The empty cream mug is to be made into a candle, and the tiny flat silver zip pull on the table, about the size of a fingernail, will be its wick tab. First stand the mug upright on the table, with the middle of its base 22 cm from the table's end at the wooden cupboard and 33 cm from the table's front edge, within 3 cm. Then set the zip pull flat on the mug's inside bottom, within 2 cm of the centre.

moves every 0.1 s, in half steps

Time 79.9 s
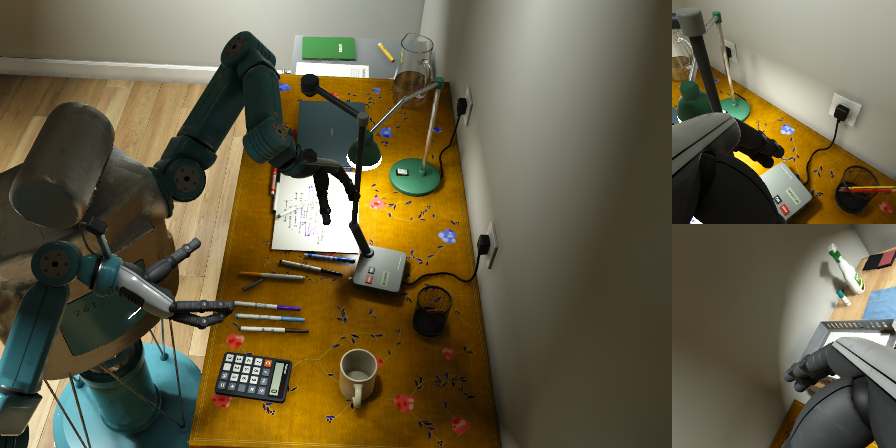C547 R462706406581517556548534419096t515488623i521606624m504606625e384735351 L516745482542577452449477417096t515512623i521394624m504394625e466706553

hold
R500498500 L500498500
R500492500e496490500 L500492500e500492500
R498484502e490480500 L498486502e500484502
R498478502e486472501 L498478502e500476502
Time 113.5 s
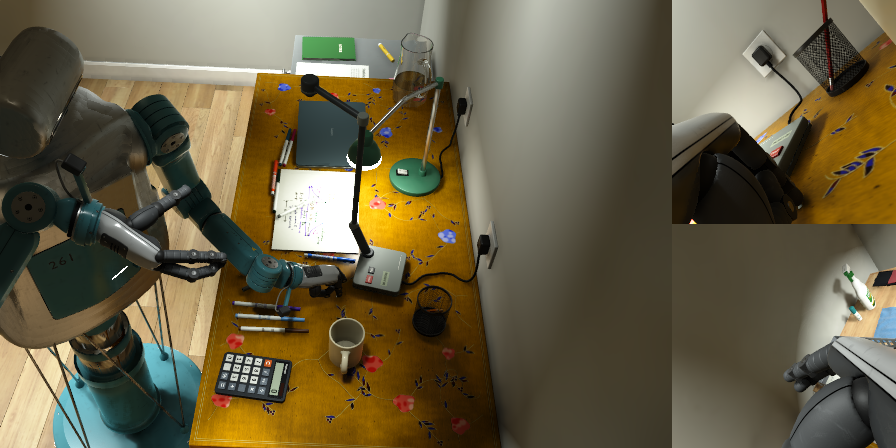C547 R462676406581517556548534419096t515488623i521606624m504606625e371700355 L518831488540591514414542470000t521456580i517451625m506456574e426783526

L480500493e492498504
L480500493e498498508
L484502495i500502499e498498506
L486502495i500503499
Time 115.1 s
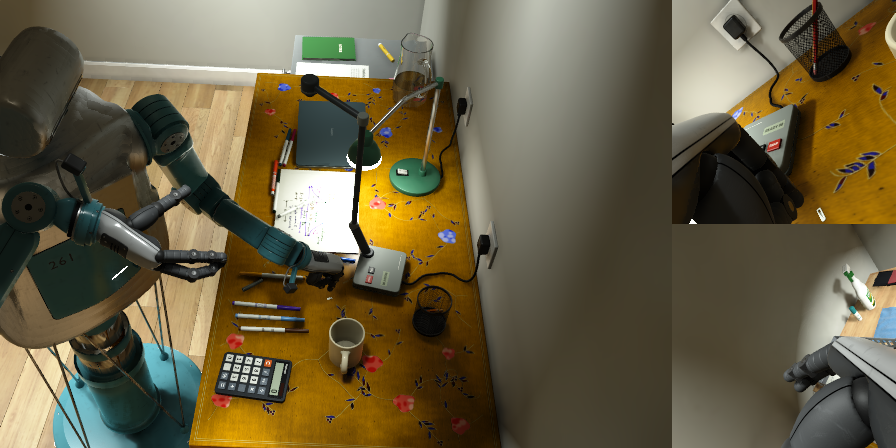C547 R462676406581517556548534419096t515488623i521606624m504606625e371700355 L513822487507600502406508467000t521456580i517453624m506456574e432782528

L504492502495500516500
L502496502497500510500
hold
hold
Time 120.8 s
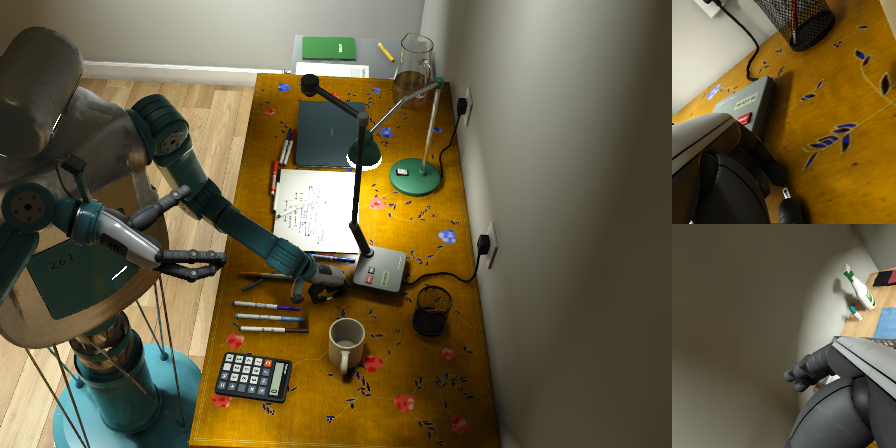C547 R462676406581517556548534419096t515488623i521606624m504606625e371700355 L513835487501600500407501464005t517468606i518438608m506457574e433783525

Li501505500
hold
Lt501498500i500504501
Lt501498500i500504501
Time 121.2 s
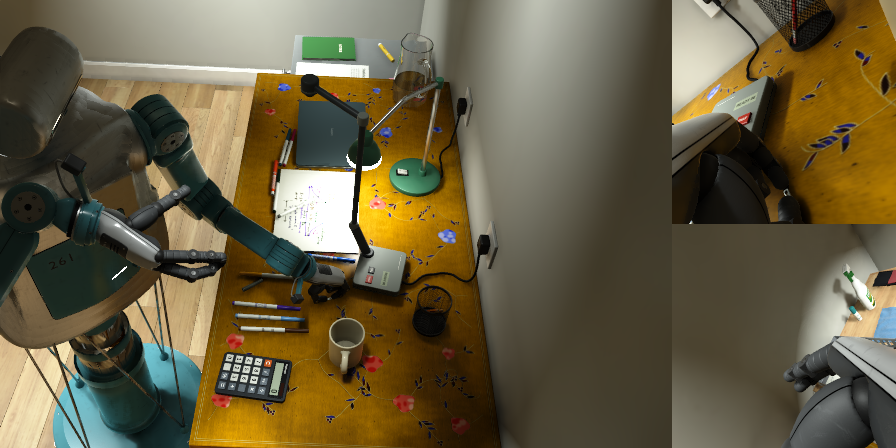C547 R462676406581517556548534419096t515488623i521606624m504606625e371700355 L513835487501600500407501464001t517466606i519442608m506457574e433783525

Lt500497500i500504500
Lt500500499i500501499
Lt501498498i501503498m500500498
Lt501496497i501504497m500500497
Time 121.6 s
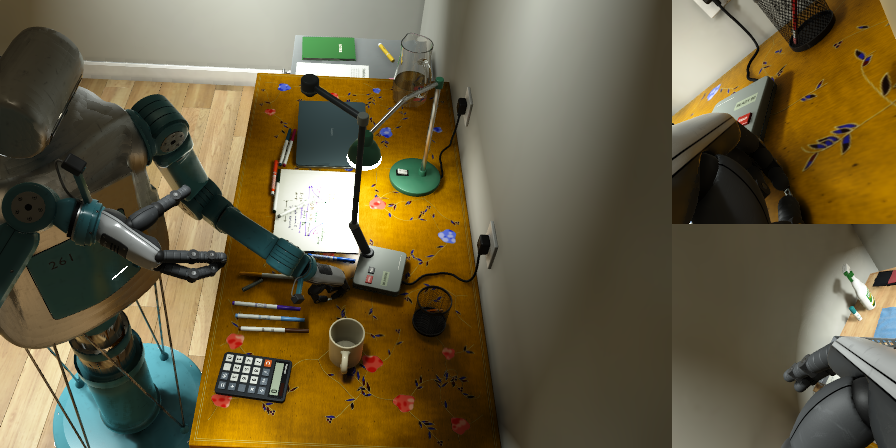C547 R462676406581517556548534419096t515488623i521606624m504606625e371700355 L513835487501600500407501464001t518466606i519443607m506457573e433783525

Lm500500497
Lt500495498i500505498m500500497
Lm500500497
hold
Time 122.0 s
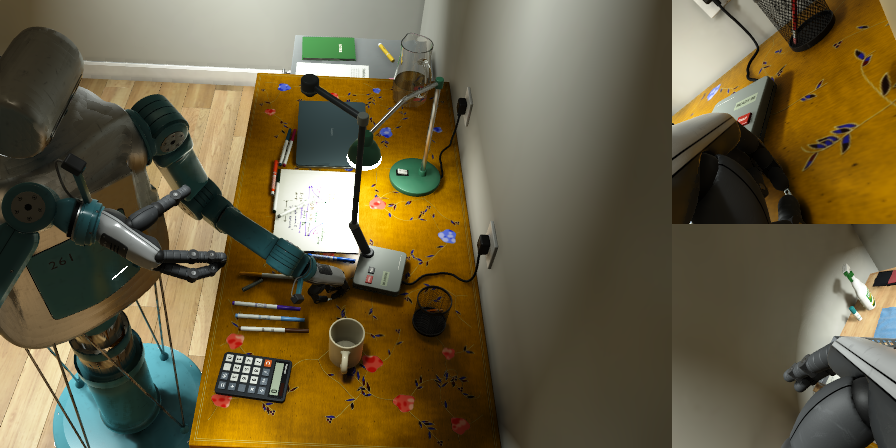C547 R462676406581517556548534419096t515488623i521606624m504606625e371700355 L513835487501600500407501464001t518466606i518443607m506457569e433783525

Lm500500497
hold
Li501505498m500500497
L498498500
L498488500m500500497
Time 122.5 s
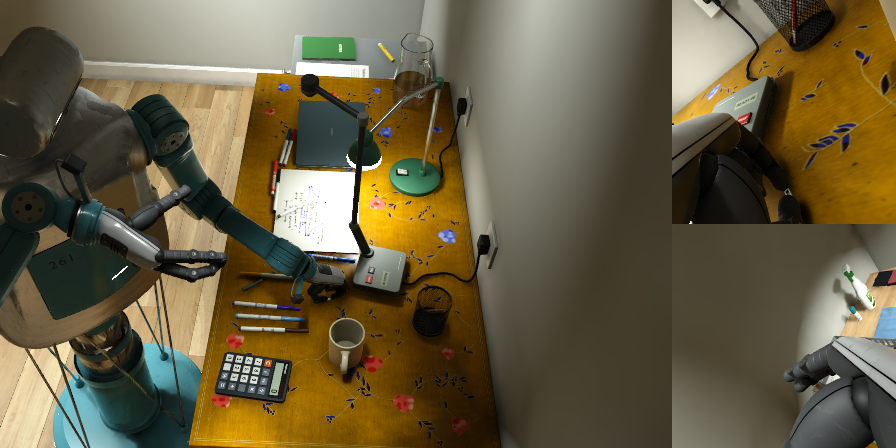C547 R462676406581517556548534419096t515488623i521606624m504606625e371700355 L513834487501600500407501464001t518466606i519443608m506457565e433783525

L498480500
L500476500
L500470498m500499499e508496506
L502460494502500496500e508498506
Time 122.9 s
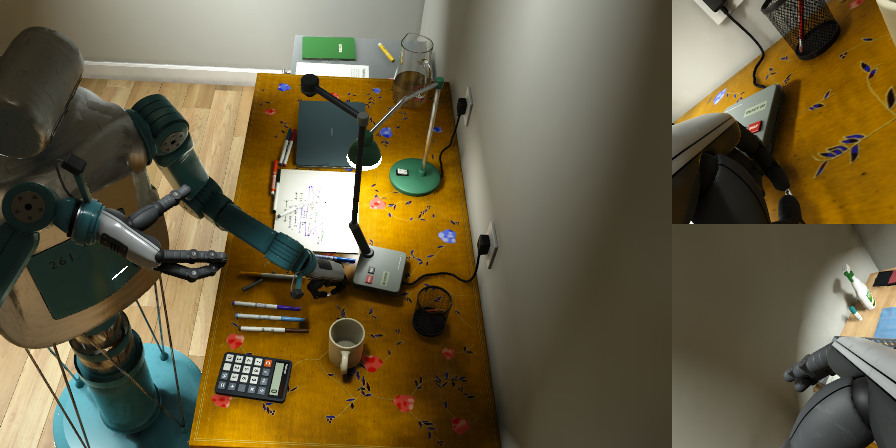C547 R462676406581517556548534419096t515488623i521606624m504606625e371700355 L513829486501600500407501464002t518466606i519443608m506456563e433783525

L501442490504500492500e508500500
L501428484503500490500e510502494
L503418480503500490500e515500487
L503418474505500488500e521502481
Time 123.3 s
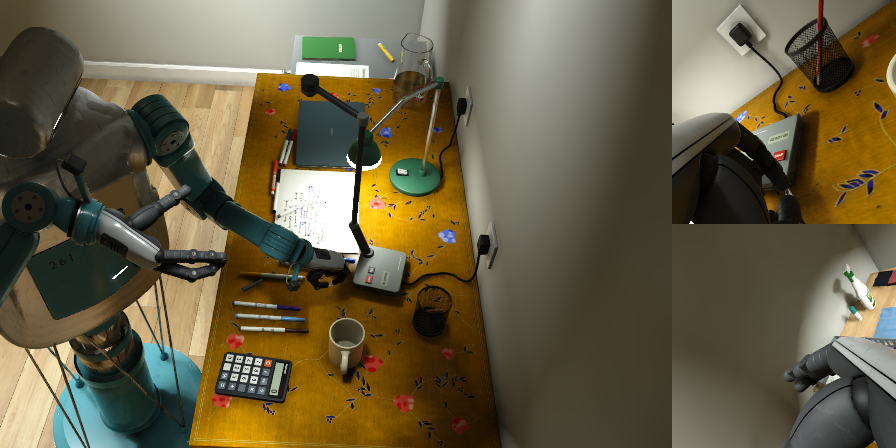C547 R462676406581517556548534419096t515488623i521606624m504606625e371700355 L514813483509600503407509464002t518466606i519443608m506456563e435783525

L506424462507500484500e527504471
L507436448509500482500e528506459
L511454431509498478500e527506447
L514474417509500476500e525506439
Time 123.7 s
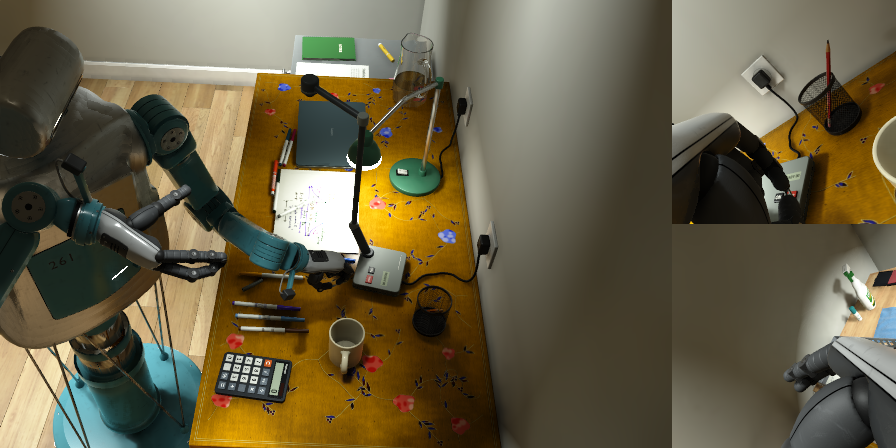C547 R462676406581517556548534419096t515488623i521606624m504606625e371700355 L516801471523597509410525465002t518466606i519443608m506456563e441784516

L516492411511500475500e521504433
L515502409511500475500e519500431
L515506409509500476500e523496437
L514506415507502478500e533490446
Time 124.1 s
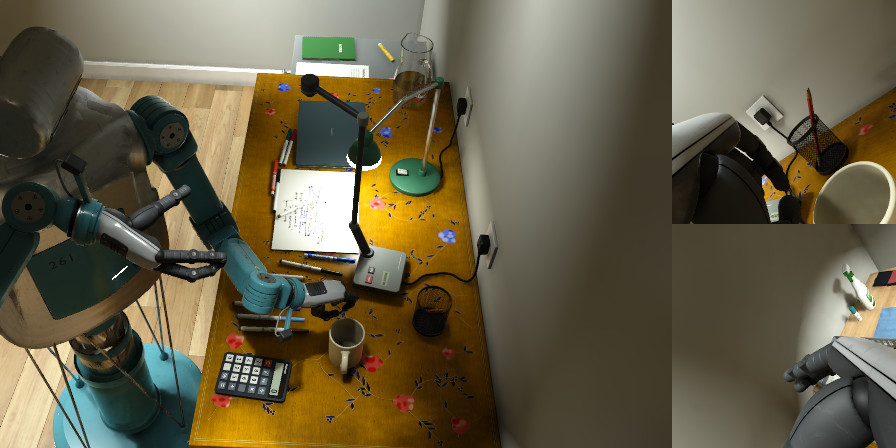C547 R462676406581517556548534419096t515488623i521606624m504606625e371700355 L520801452540590516416543467002t518466606i519443608m506456563e445784502

L511508433505502482500e528490459
L508514456503500488500e514492469
L505520476502500494500
L502522492
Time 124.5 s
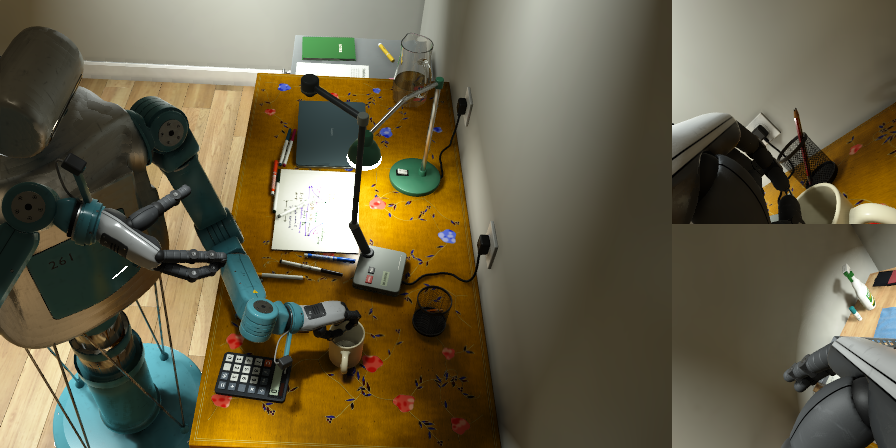C547 R462676406581517556548534419096t515488623i521606624m504606625e371700355 L522804444547586518419550469002t518466606i519443608m506456563e449782495

hold
hold
L500500500
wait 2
Lt500498499i501503499
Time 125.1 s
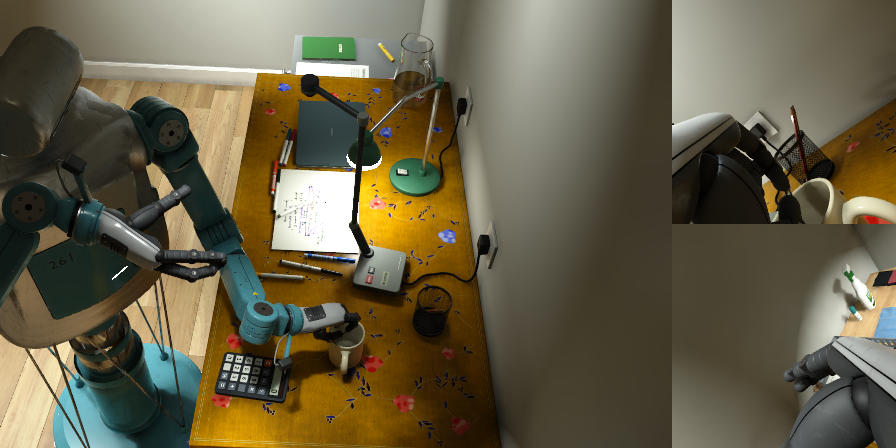C547 R462676406581517556548534419096t515488623i521606624m504606625e371700355 L521805444547587518419550469002t518466606i519443608m506456563e449783495

Lt501500500i500501500
Lt500501500i500499500
Lt500502500i500498500
Lt500503500i500497500
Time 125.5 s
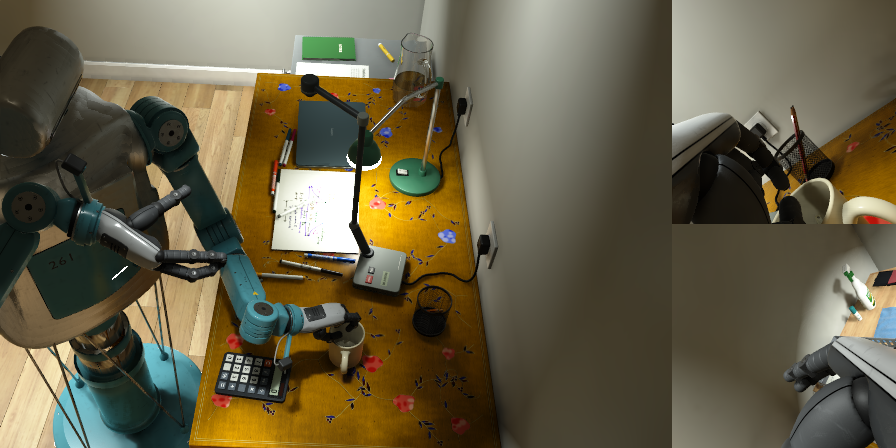C547 R462676406581517556548534419096t515488623i521606624m504606625e371700355 L521805444547587518419550469004t518467606i519442608m506456563e449783495

Lt499507500i498491500m500501505
Lt499508500i498489500m500500506
Lm500500507
Lm500500506
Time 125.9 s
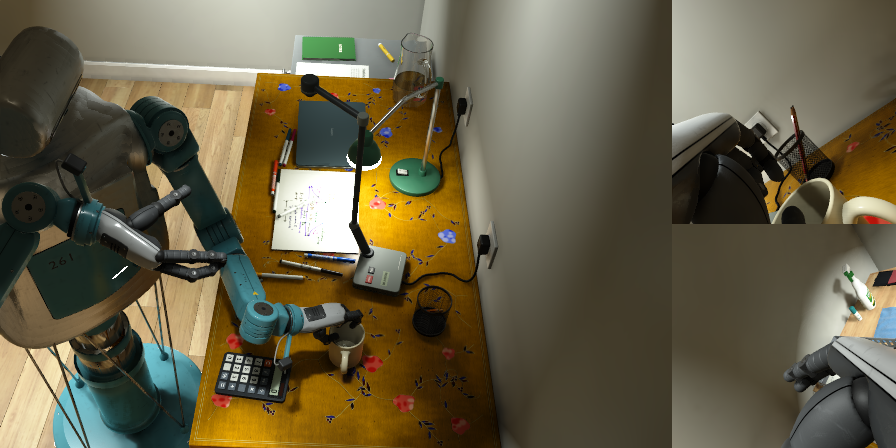C547 R462676406581517556548534419096t515488623i521606624m504606625e371700355 L521805444547587518419550469017t517475606i517431608m506456570e449783495

Lm500500505
Lm500500503
hold
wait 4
L500492500
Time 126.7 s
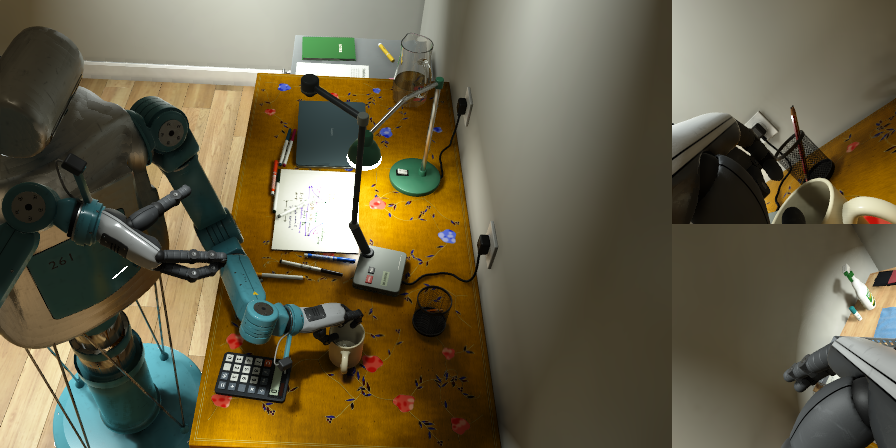C547 R462676406581517556548534419096t515488623i521606624m504606625e371700355 L521805444547587518419550469018t517476606i517430608m506456574e449783495

L500478500
L502464504498500504500
L506454510497500510500
L511458515493500520500
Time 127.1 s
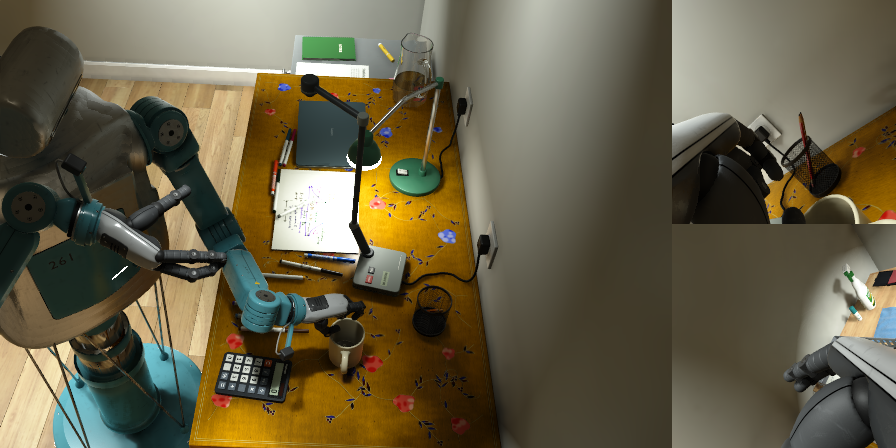C547 R462676406581517556548534419096t515488623i521606624m504606625e371700355 L522799445544588517418547468018t517476606i517430608m506456574e450782495

L515474523488500531500
L519486529486500535500
L519490529486500537500
L519490529486500537500
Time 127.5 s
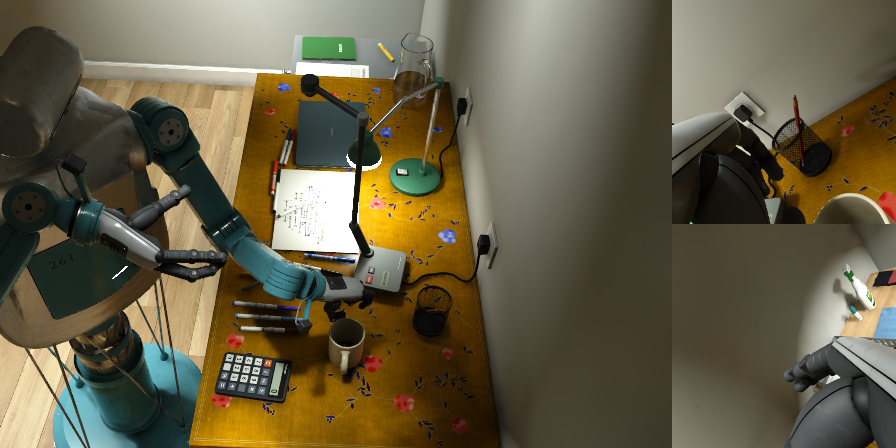C547 R462676406581517556548534419096t515488623i521606624m504606625e371700355 L525795451518598507408519465018t517476606i517430608m506456574e454781495

L519492529486500537500
L519492529486500535500
L517494525488500533500
L515494519491500526500
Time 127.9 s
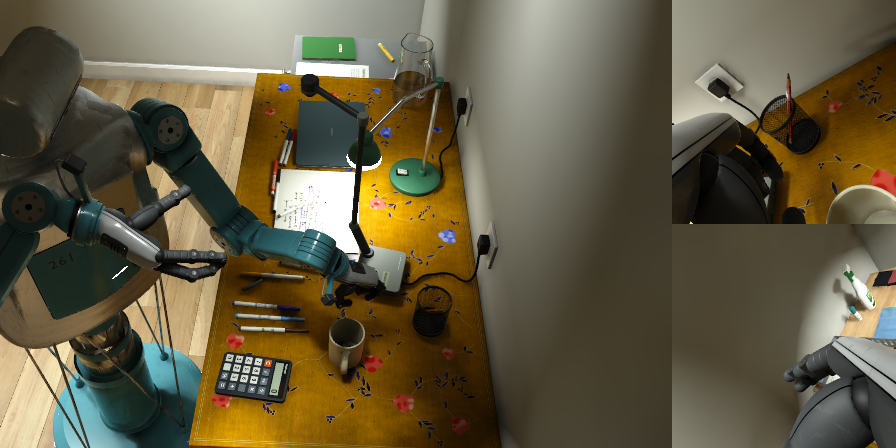C547 R462676406581517556548534419096t515488623i521606624m504606625e371700355 L528793456494600497407493464018t517476606i517430608m506456574e459778493

L511494513495500518500
L504498508497500510500
L502498504
Le504500506
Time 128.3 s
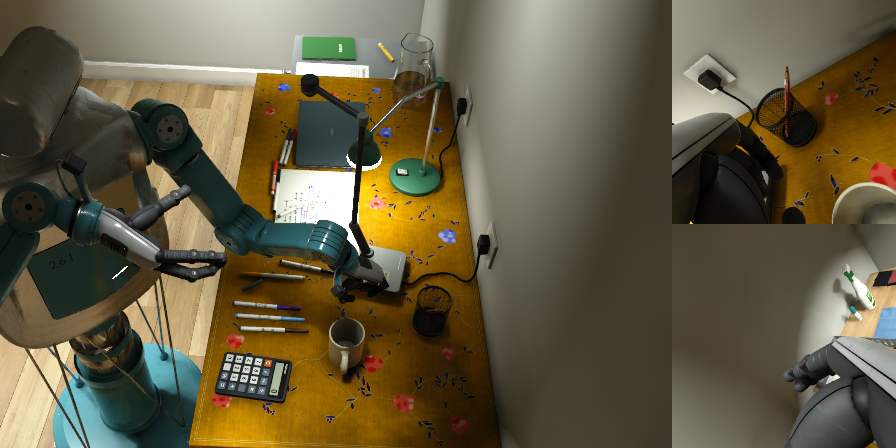C547 R462676406581517556548534419096t515488623i521606624m504606625e371700355 L529793457487599495407486465018t517476606i517430608m506456574e462776492

L500500500
hold
hold
Lt500503504i500496506m500500505
Lt501512513i500485514m499497521
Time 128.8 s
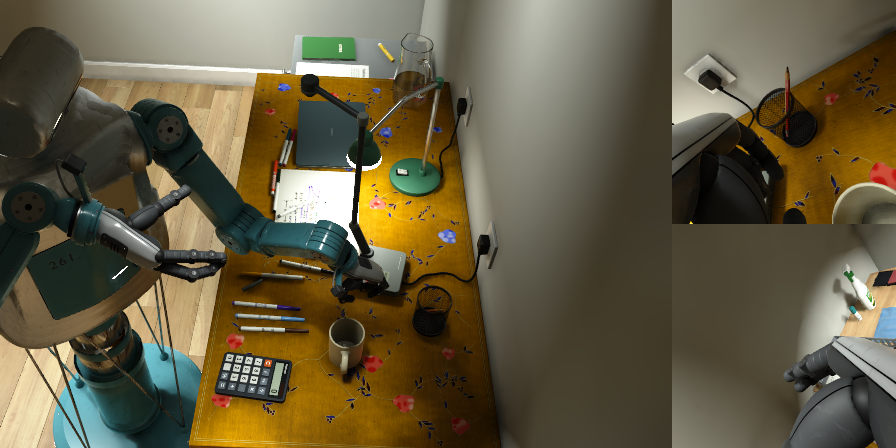C547 R462676406581517556548534419096t515488623i521606624m504606625e371700355 L529793457487599495407486465021t517478609i517427612m506457577e463776493

Lt502523517i501472516m498475542
Lt498529513i503471509m498452544
Lt499523505i505482502m499443528
Lt498513500i504493499m500466510
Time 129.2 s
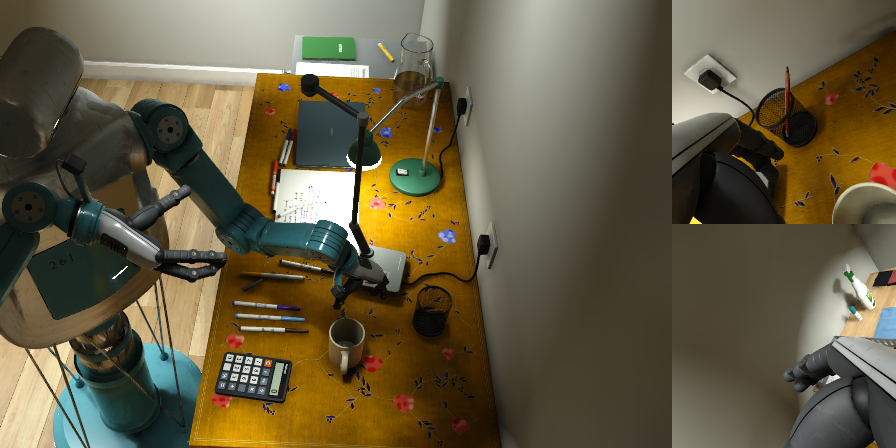C547 R462676406581517556548534419096t515488623i521606624m504606625e371700355 L528793457487599495407486465093t517509624i520395625m504405626e463776493

Lt499506498m500480500
hold
Lm500495499
Lt499501500
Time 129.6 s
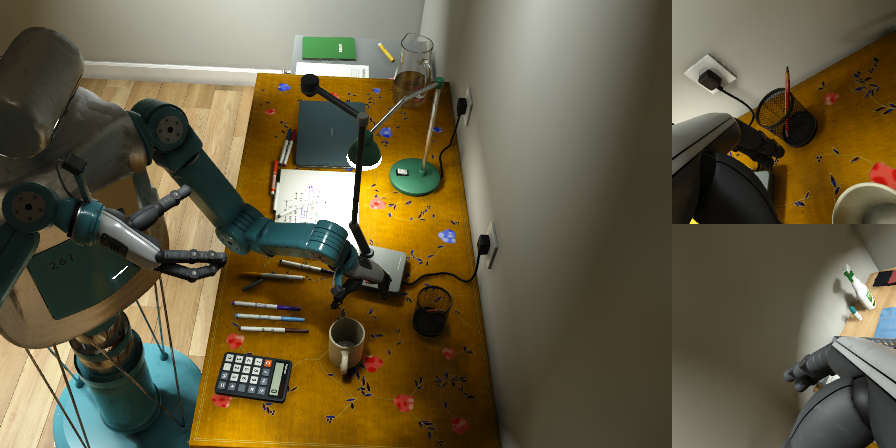C547 R462676406581517556548534419096t515488623i521606624m504606625e371700355 L529793457487599495407486465096t516512623i521395624m504394625e463776493

hold
hold
L496500498500504500500
L492502496500508502500
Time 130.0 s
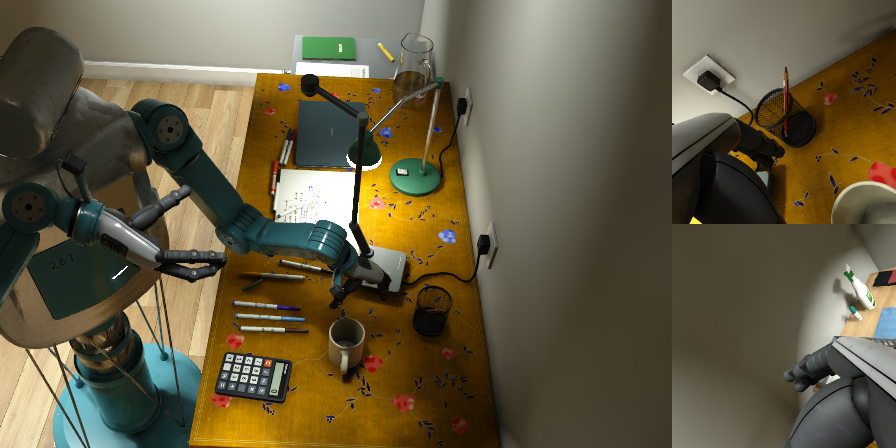C547 R462676406581517556548534419096t515488623i521606624m504606625e371700355 L528793457487599495407486467096t515512623i521395624m504394625e462776493

L484504493500516504500
L475506489500524506500
L467508488500532508500
L463508486500536508500
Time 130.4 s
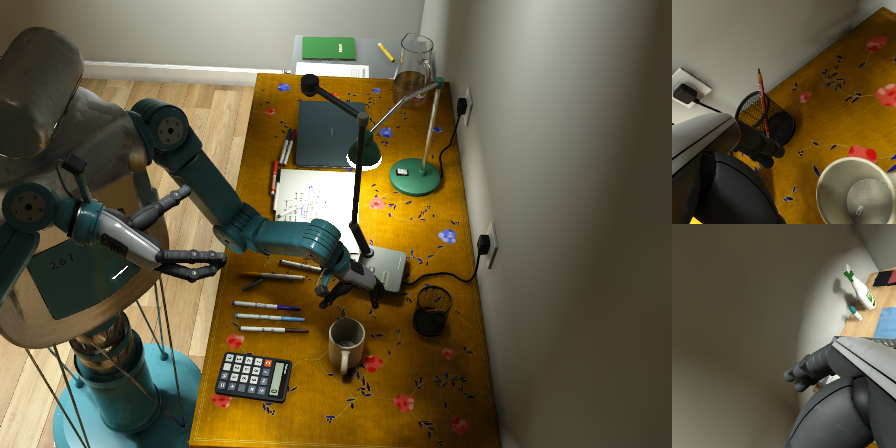C547 R462676406581517556548534419096t515488623i521606624m504606625e371700355 L522794455482598499403482484096t515512623i521395624m504394625e461778495

L461508484498538508500
L461508484498540508500
L463508484499540510500
L463508484500538510500
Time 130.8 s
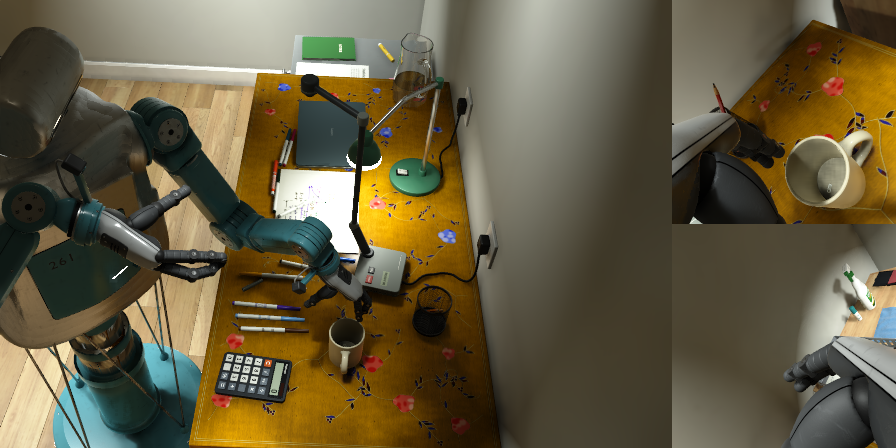C547 R462676406581517556548534419096t515488623i521606624m504606625e371700355 L514796452476597504404476512096t515512623i521395624m504394625e458779498

L467520486500534508500
L471538489500526506500
L482558497498516504500
L492568502
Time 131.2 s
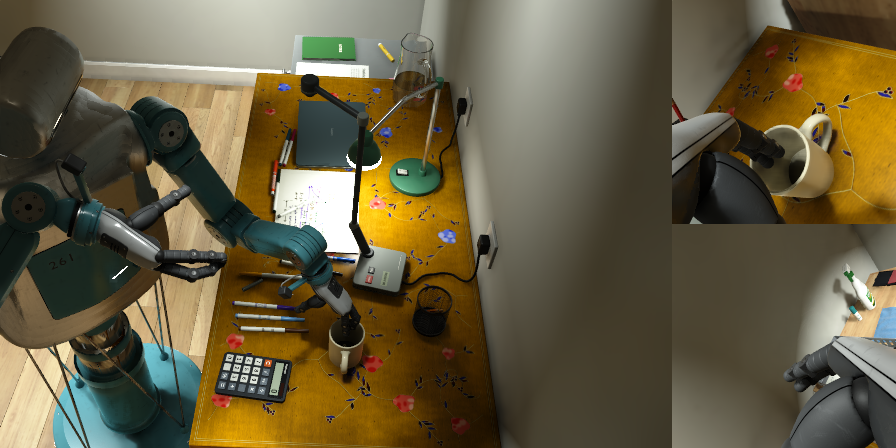C547 R462676406581517556548534419096t515488623i521606624m504606625e371700355 L509805450474596508408473528096t515512623i521395624m504394625e455781501

L498570506
L500566506
L500560508
L498550508
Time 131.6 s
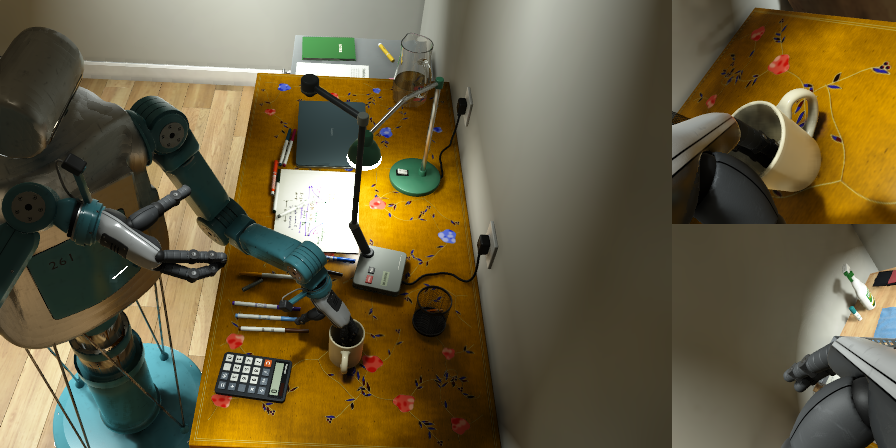C547 R462676406581517556548534419096t515488623i521606624m504606625e371700355 L509817452474596508408472528096t515512623i521395624m504394625e450783505

L498540508
L500528504
L500520502
L500516502
